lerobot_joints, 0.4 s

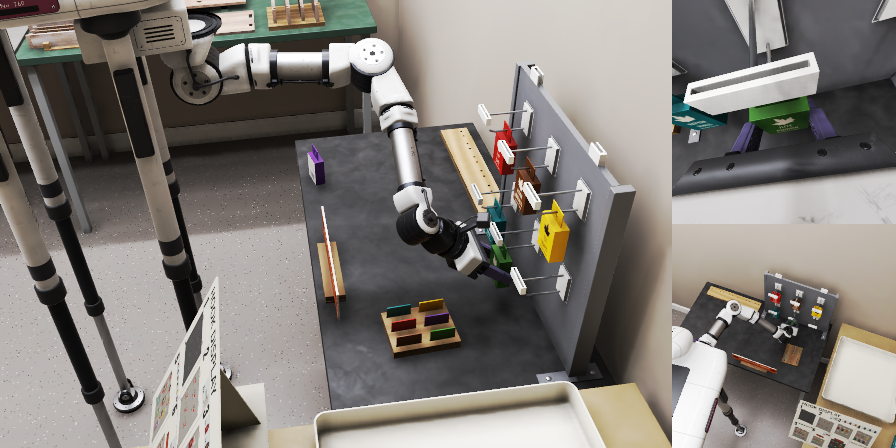R joints 8 92 121 91 145 72 -116, 762 -412 810, 78 -10 -61, -13 -99 0, 56. Torso joints 660. Base. Camera 211 -1351 1769, 17 76 -62, 97 -26 -5
{"j1.pos": 7.9, "j2.pos": 91.8, "j3.pos": 121.4, "j4.pos": 90.7, "j5.pos": 144.9, "j6.pos": 71.5, "j7.pos": -115.6, "grip.pos": 51, "t1.pos": 660.0, "forward.pos": 0.0, "left.pos": 0.0, "turn_left.pos": 0.0}

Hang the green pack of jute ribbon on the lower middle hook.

{"j1.pos": 8.3, "j2.pos": 90.8, "j3.pos": 121.2, "j4.pos": 85.7, "j5.pos": 144.6, "j6.pos": 68.2, "j7.pos": -112.9, "grip.pos": 47, "t1.pos": 660.0, "forward.pos": 0.1, "left.pos": 0.0, "turn_left.pos": 0.0}
